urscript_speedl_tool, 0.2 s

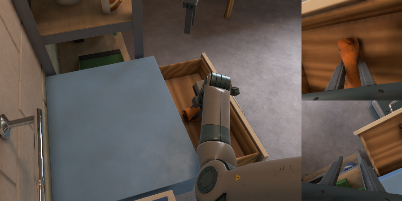R 157 652 898, 0 100 0, -32 0 -95, 50. L 179 845 606, -9 95 30, 28 31 -91, 29. Base. Camera 1604, 0 79 62, 100 0 0

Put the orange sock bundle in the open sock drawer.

speedl(in_tool([0.000, 0.000, 0.000, 0.00, 0.00, 0.00]), a=5) # right
rq_move(155) # right
speedl(in_tool([-0.001, 0.001, -0.004, -0.01, 0.00, 0.00]), a=5) # left
rq_move(144) # left
set_base([0.000, 0.000, 0.00])
